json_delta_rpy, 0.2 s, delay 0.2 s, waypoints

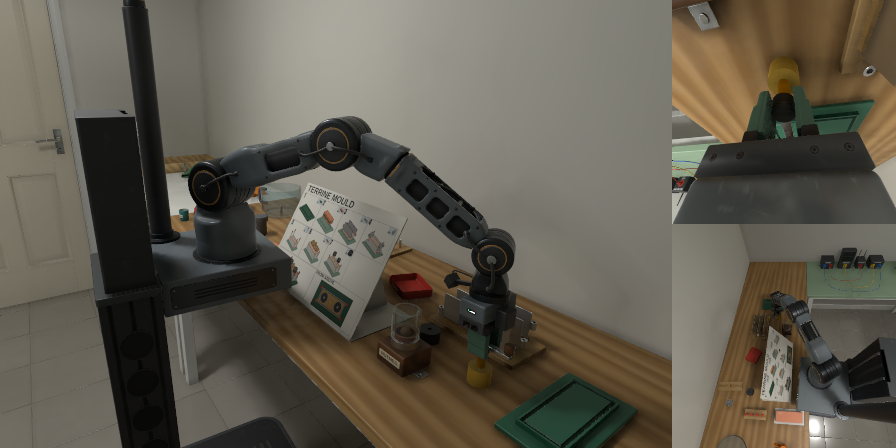R 393 -493 902, 0 -4 -100, 100 9 0, 25. Base. Camera -201 -940 1364, 49 82 -31, 86 -51 2

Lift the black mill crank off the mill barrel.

{"arm": {"position": {"x": -0.4, "y": 0.1, "z": 1.4}, "rotation": {"roll": 0.5, "pitch": -0.3, "yaw": -0.1}, "grip": 0.44}, "base": {"forward": 0.0, "left": 0.0, "turn_left": 0.1}}
